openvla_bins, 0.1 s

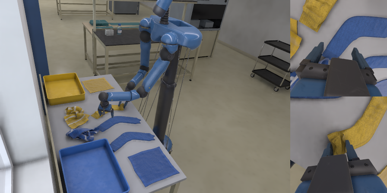R -225 90 2046, -42 86 29, -90 -35 -26, 44. L -323 155 1786, -2 68 73, 98 14 -10, 94. Base. Camera 2045, 11 -84 -54

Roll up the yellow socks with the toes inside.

128 128 128 127 125 132 112 128 128 128 128 128 128 254 128 128 128
